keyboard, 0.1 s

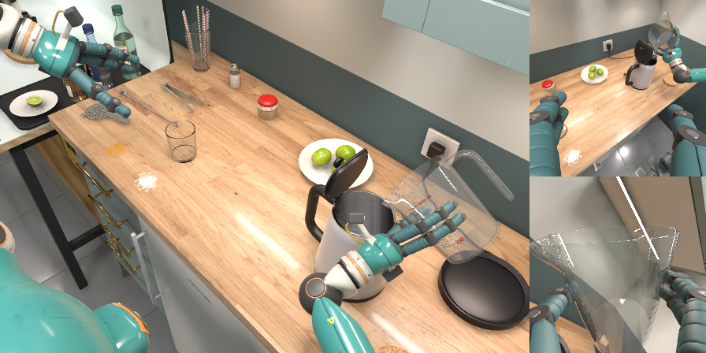R 285 570 503, 82 -38 42, 1 -72 -69, 104, tips 0 -62 146, 12 60 147, -12 58 147. L -241 439 684, 81 58 11, 13 0 -99, 126, tips 0 75 146, 12 -74 146, -12 -74 147. Camera 847, 0 69 72, 100 0 0

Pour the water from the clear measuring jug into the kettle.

R> d4 f3 s3 i2 j3 x15
